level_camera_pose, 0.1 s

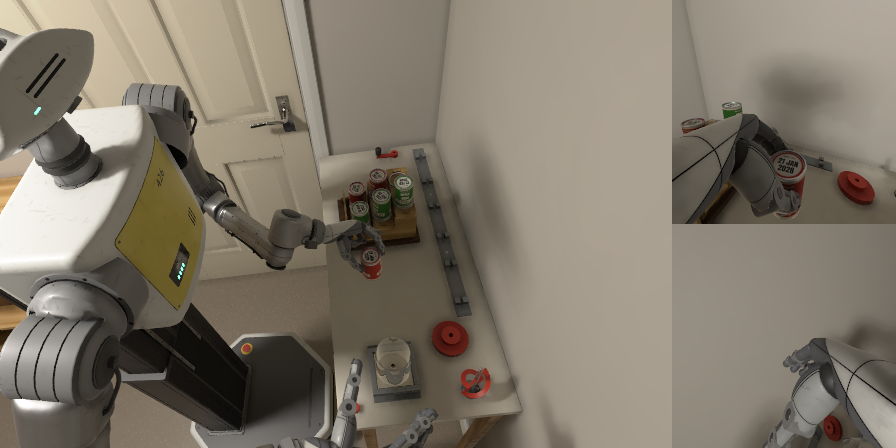R 12 628 163, 54 -1 84, 78 39 -49, 104, tips 9 -10 133, 25 112 135, 7 113 135, -11 113 131. L -9 909 566, 52 76 -39, -73 17 -66, 47, tips 13 -15 134, 25 -78 136, 6 -78 135, -11 -45 61. Base. Camera 1894, -9 80 60, 99 11 0
R503657291554499584578539451104t500500500i500500500m500500500r500500500 L498727391552576461427517434047t500500500i500500500m500500500r500500500 B500500500

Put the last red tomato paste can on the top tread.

L501718401552576461427517434032t502476496i499511497m500511496r500499500
